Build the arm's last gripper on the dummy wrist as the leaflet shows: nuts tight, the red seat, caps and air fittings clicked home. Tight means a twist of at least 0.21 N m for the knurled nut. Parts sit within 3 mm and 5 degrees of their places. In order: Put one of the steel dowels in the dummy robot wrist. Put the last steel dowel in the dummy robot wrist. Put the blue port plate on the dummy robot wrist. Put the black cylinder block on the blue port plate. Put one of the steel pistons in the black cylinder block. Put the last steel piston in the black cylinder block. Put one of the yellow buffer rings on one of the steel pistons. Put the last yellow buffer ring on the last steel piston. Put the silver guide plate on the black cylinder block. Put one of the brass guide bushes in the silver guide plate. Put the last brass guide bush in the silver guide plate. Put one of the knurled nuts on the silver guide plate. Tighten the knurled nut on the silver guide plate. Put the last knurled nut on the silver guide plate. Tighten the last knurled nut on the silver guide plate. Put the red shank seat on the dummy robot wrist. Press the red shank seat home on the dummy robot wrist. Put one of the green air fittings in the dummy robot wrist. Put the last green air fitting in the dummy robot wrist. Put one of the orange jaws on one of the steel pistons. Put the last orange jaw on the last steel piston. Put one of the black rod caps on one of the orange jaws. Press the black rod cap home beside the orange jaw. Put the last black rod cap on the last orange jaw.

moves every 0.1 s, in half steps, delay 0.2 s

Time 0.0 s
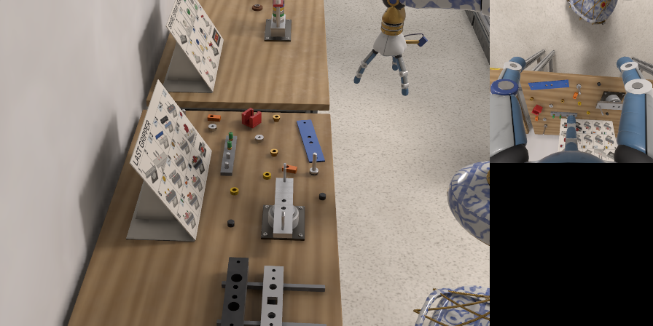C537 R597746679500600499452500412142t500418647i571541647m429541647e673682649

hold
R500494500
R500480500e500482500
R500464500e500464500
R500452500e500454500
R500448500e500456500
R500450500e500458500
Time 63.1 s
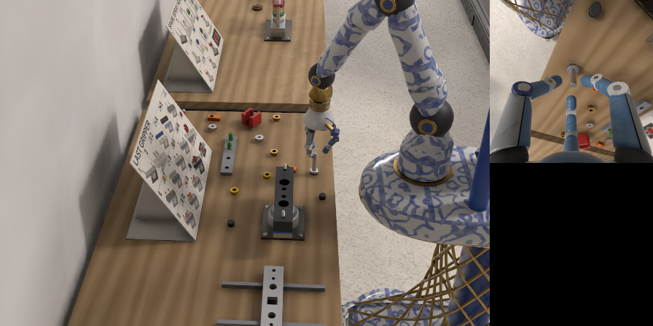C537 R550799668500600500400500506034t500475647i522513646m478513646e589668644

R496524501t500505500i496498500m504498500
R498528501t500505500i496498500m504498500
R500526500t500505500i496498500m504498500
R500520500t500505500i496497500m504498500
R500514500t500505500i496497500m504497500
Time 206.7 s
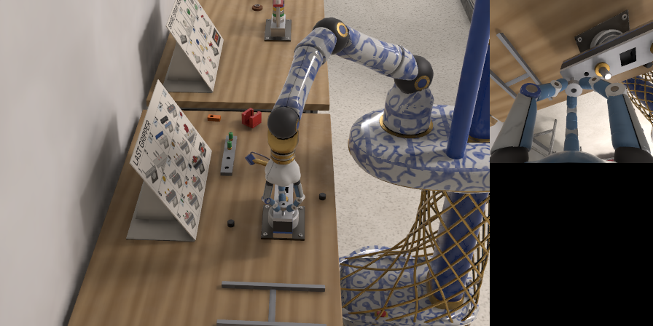C537 R521783585501600500585499553022t500485646i518512646m483511646e553701658

R500508500
R500512502t499512494i481490491m519491490
R500512502t499511494i482491491m518492491
R500508502t499511494
Rt499513493i480490489m520491489
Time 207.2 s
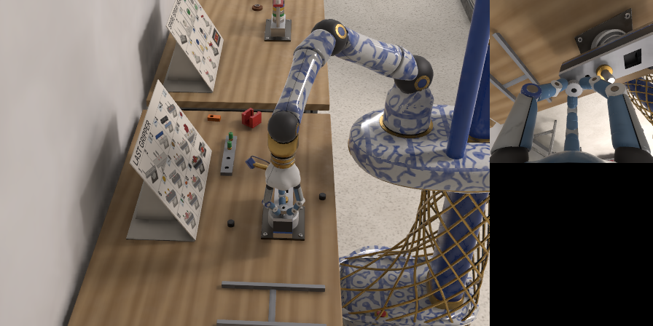C537 R522787585501600500585499553022t500485646i518512646m484511646e552702657

Rt499515492i478489488m522489487
Rt499517491i475488486m524488485
Rt499517491m524488486
R500504502500524500500t499515492i478489488m521490488
R500504502498568500500t499514493i479490489m520491489
R501502502498600500500t499513493i480491489m519491490
R501502502500612500500t499513494i480492490m517491491
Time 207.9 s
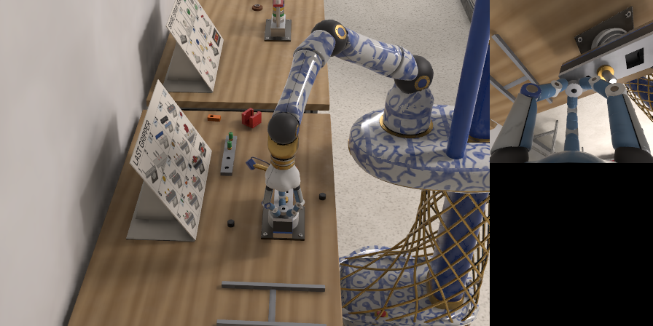C537 R522787585501600500588499547021t500485646i518512646m484511646e552702657

R502502500500614500500t499512494
R502502500500614500500t499512494
R502502499500614500500t499512494m517490490
R503502497500614500500t499512494
R503500497498614500500t499512494i480493491m517490491
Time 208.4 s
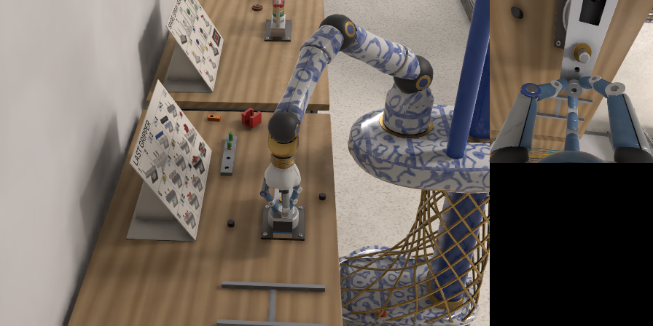C537 R521787586500600499588499453021t500485646i519511646m485512646e557697654

R503500497498612500500t499512494i480494491e516490487
R501500496498612500500
R501500494498614500500
R501500494500614500500
R500500494500614500500
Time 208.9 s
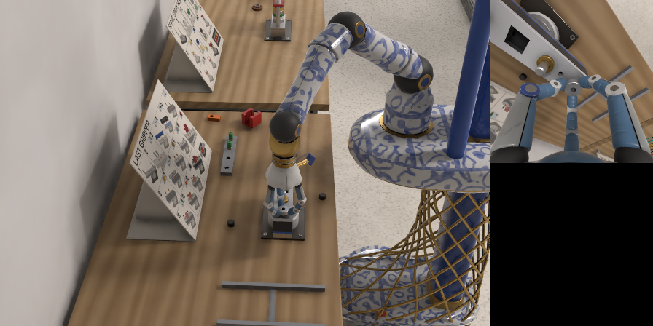C537 R522787586500600499504499400021t500484646i519511646m485510645e562693650

R499498496498612501500
R499498496498612501500
R497498495498614500500
R497498495500614500500t499514493m516492491
R497498497500614502500
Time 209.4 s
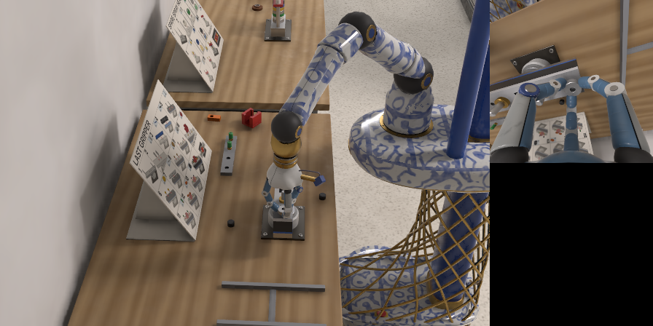C537 R523787586500600500416500445021t500483646i518510646m484510646e568691645

R497498497498614501500
R496498499498614501500
R496496501500614502500
R496496501500614502500
R495496503500614502500
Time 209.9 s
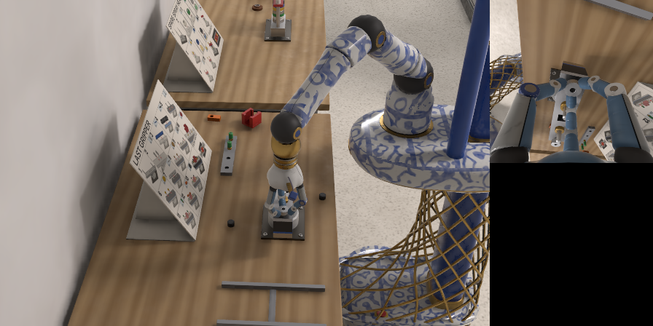C537 R523787586501600500410500544022t500483646i517511646m483509646e573691640

R497496503498612501500t499514494i483494492m518493491
R497496503500612502500
R497496505500590500500
R499496506500546500500
R499496506
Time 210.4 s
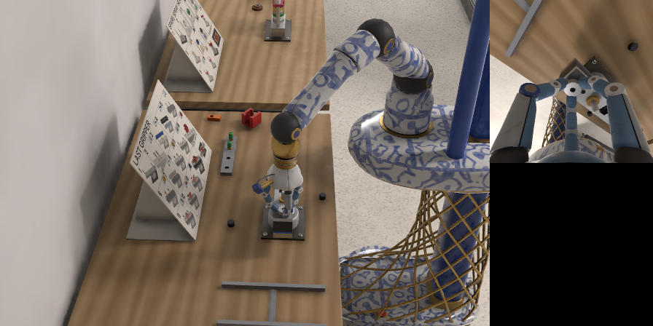C537 R523787585500600500482500598022t500483646i518511646m484510646e578692635

hold
hold
R500498502500500500500
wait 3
R500498502
hold
hold
Rt499513493m516491491
hold
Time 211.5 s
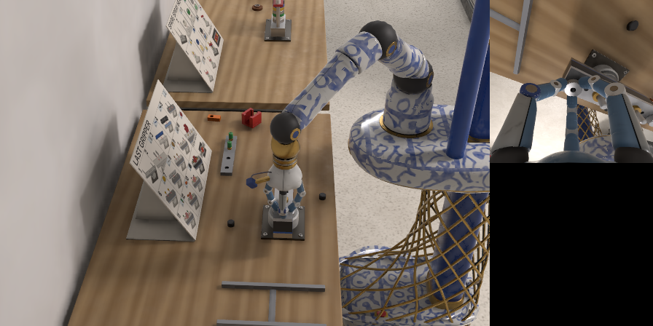C537 R522787585500600500512500599022t500484646i518511646m484510646e579692634

R500498500
hold
hold
R499496504500504500500t499510495i486494493m513494493
R500496508500500500500t500504498i494498498m505497498
R500496506502462500500t500499500i501500500m499500500
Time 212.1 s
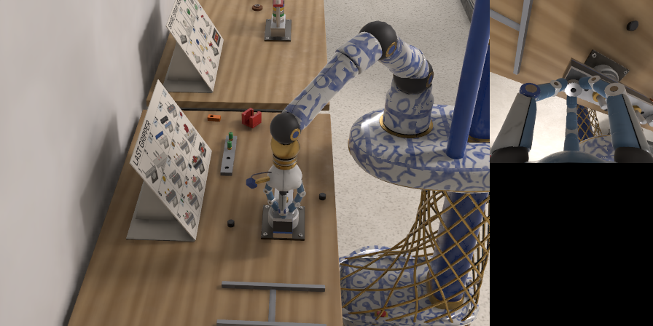C537 R522787585500600500512500599022t500484646i518512646m484510646e579692634

R499496506502418500500i501501500m499501500
R499498504500398500500t500500499i501501500m499502500
R499498504500392500500t500500499i502502500m499502500
R500498502500392500500t500499499m499502500
R500500502500394500500i500501500m500501500
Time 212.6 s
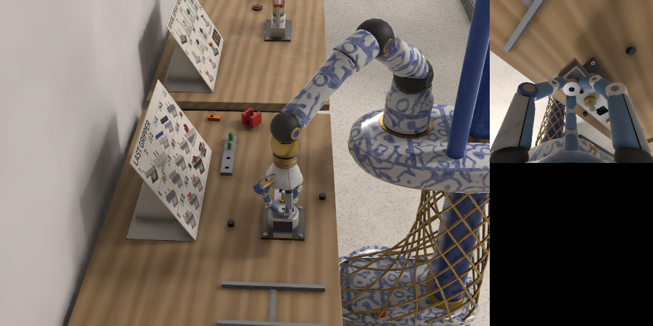C537 R522787586500600500466500594026t500480647i519512646m481511646e577691636

R500500502500394500500t500501499i499499500
R500498500500394500500
R500498500500394500500
R500500500502394500500
R500500502502394500500
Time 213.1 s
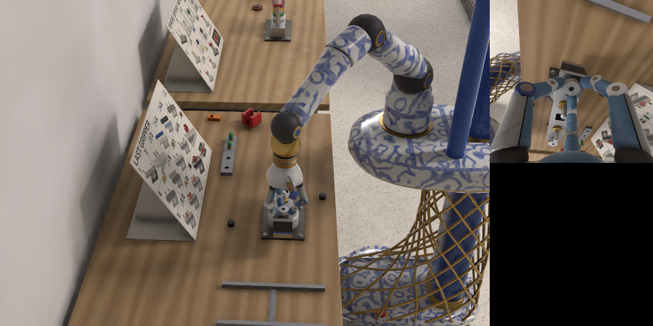C537 R522787586500600500403500523029t500479646i520513646m481512646e573691641

R500500502500394498500t500501500
R500500500500394498500
R500500500500394500500
R500500500500394500500
R500500500500396500500
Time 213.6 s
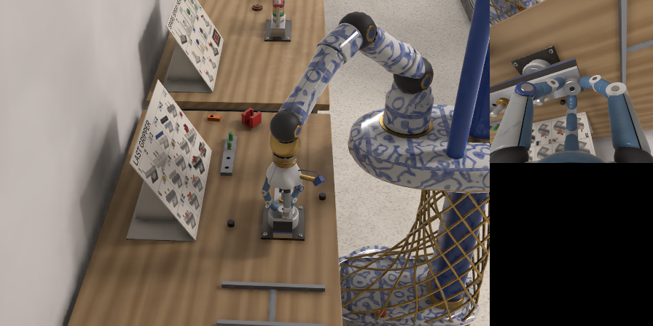C537 R522787586500600500421500439028t500480646i519512646m481512646e567692646

R500500500502394500500
R500500500502394500500
R500500500500394500500
R500500500500394500500
R500500500502394500500
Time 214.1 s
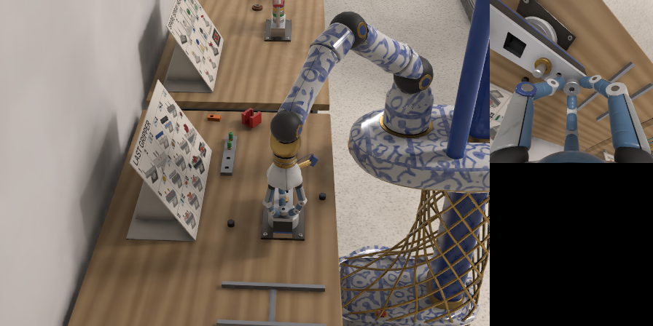C537 R522787586500600500517500401028t500480646i519512646m481512646e563693650

R500500500502394500500
R500500500500394500500
R500500500500394500500
R502500500500394500500
R500500500502402500500
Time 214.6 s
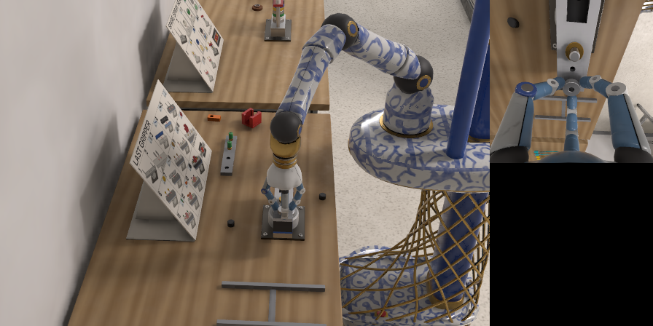C537 R522787586500600500592500460028t500480646i519512646m481512646e558696654

R500500500500438500500
hold
hold
hold
R502500500502504500500t500499500i497497500m503497500
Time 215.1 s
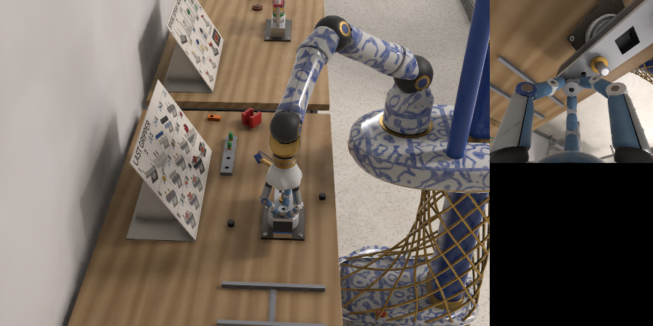C537 R522787586500600500597500526028t500480646i519512646m481512646e554699657

R502500500502506500500
R500498500500508500500i497497500m503497500
R500498500498516500500t500499500i499499500m499500500
R500500500500550500500t500505498i494497497m506496497
R500500500500584500500t500510496i487493493m513492493
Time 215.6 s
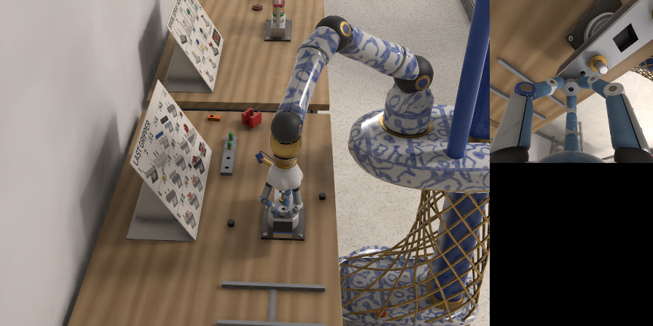C537 R522787586500600500598500522026t500478646i518510647m482511647e555699657

R498500500500602500500t500514494i483490490m518489490
R500498502498604500500t500512495m516489491
R500498502498604500500i483492491e513490491
R500498502500606500500
R500498502500606500500
